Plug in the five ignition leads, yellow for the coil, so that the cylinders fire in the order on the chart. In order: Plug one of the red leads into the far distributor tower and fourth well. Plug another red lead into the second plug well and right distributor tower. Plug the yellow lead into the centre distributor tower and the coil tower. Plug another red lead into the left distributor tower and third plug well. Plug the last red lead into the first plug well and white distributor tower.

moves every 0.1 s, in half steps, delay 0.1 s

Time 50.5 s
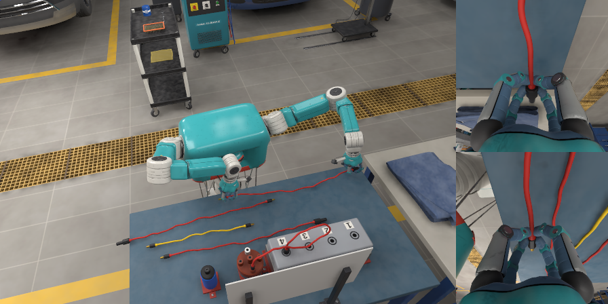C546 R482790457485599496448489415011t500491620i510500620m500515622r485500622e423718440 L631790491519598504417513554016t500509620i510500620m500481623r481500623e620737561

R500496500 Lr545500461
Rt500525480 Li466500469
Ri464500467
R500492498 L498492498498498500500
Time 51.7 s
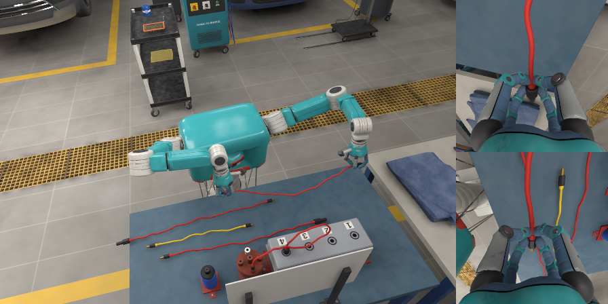C546 R481771448505599490436495423011t500491620i510500621m500515622r485500622e407712444 L628770480508599488407512536016t500509620i509500620m500481624r481500624e620733557

R493420459489516473500e450490520 L485420455476478517500
R493428455489516473500e454496517 L482428452474478517500
R495438452491516473500 L480440448474478515500e492476481
R498452448491516473500 L477452442476478515500
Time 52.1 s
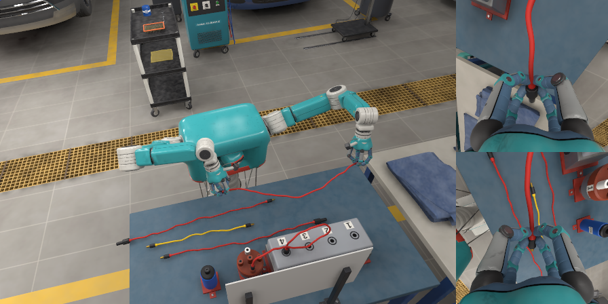C546 R480753436525595480426505433011t500491620i510500621m500515622r485500622e396709449 L624753467498595468401504516016t500509620i509500620m500481624r481500624e619729552

R500464446489516473500 L473464437476478515500
R502474443489516471500 L470476433476478515500
R503478441491516471500 L470478433474478515500
R501480441491516473500 L468478433474478515500
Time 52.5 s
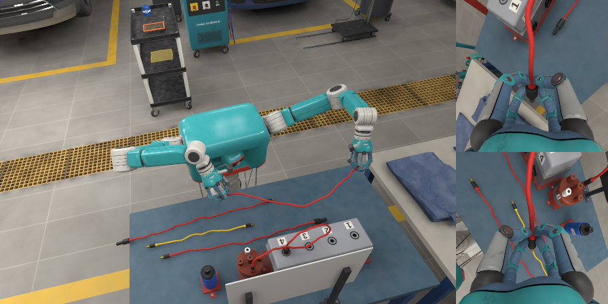C546 R481747426539587470421515440011t500491620i510500621m500515622r485500622e389712450 L619746455495588453400496502016t500509620i509500620m500481624r481500624e617724547

R501480441489514473500 L468480431476478517500
R501480441489516473500 L470482431476478517500
R501480441491516473500 L468480431474478515500
R504480445491516473500e486510500 L466480435474478515500
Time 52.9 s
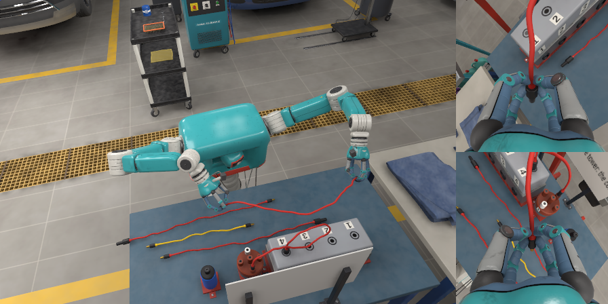C546 R482742410552574457419528449011t500491620i510500621m500515622r485500622e384715449 L611742437495576435403481485016t500509620i509500620m500481624r481500624e616722542

R504484447491516471500e488510499 L465484438476478515500
R505490453489516471500e490512497 L461488440476478515500e487482473
R507500457489516473500e493514495 L457494445474478515500
R510506465491516473500 L450498449474478515500
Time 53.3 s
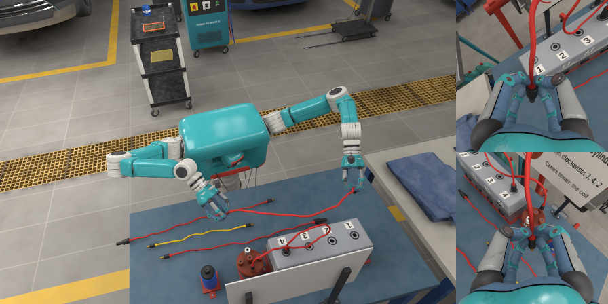C546 R483740399560558445420542456011t500491620i510500621m500515622r485500622e382718448 L603739423500562422409467474016t500509620i509500620m500481624r481500624e614719536

R513512470491516473500 L446504454476478517500
R513516472491516473500 L443506456476478517500
R513518474491514473500 L443508458476476517500
R515518472491514473500 L449510456476478515500
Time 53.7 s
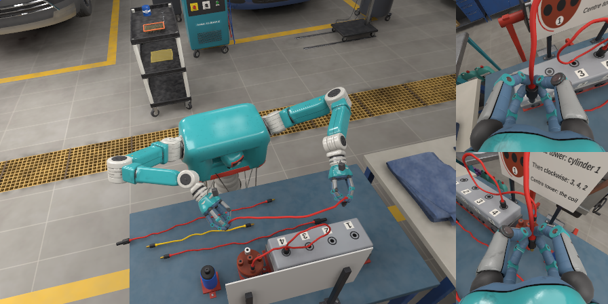C546 R486743391563542434425554462011t500491620i510500621m500515622r485500622e382722446 L592740412507547412419452468016t500509620i509500620m500481624r481500624e610716529

R518520466491514475500 L456512453478480515500
R521522459492512479500 L468518449480482514500
R523524455494510483500 L482522446481484512500e483516438
R523526453494510485500 L492522447485488510500e481518442
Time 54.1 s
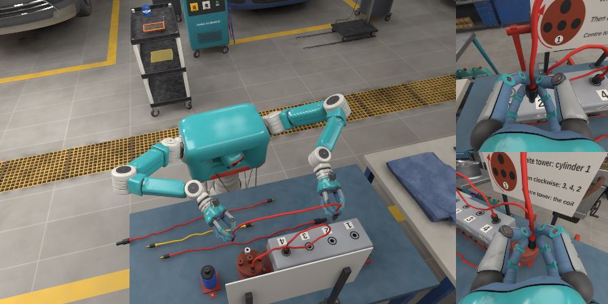C546 R490748383563527427432564465011t500491620i510500621m500515622r485500622e385730440 L583744401515534407429439466016t500509620i509500620m500481624r481500624e606716517

R521522457494508487500e531534476 L494520450489490507500
R516518466497506490500e522526483 L498518462491492505500
R512510479497504494500 L499510476492494503500
R507504489498502496500 L501504488
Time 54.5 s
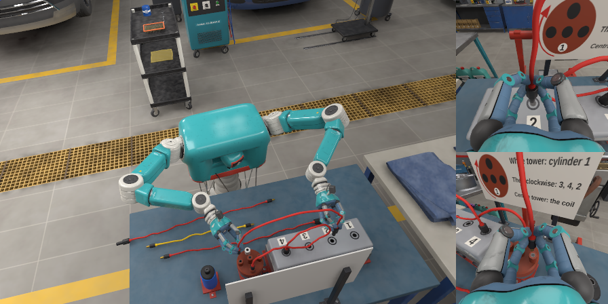C546 R494753374561519423436569467011t500491620i510500621m500515622r485500622e392738435 L583749391520527406434433466016t500509620i509500620m500481624r481500624e603720506

hold
hold
hold
hold
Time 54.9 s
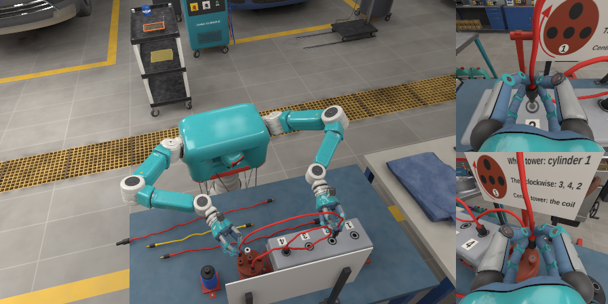C546 R495753373560518422436570467011t500491620i510500621m500515622r485500622e393740434 L583749390521527406435432466016t500509620i509500620m500481624r481500624e602721504

hold
hold
hold
hold
